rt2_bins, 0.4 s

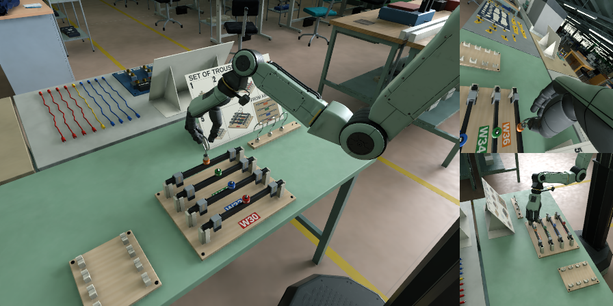R 634 78 191, -1 0 -100, 83 56 -1, 15, tips 19 39 149, 27 73 150, 6 73 150, -16 73 145. Base. Camera 177 621 709, 43 -64 -63, -82 -57 2

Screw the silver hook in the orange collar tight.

0 131 129 128 130 128 28 225 128 128 128 128 128 128 127 128 128 128 128 128 128 128 128
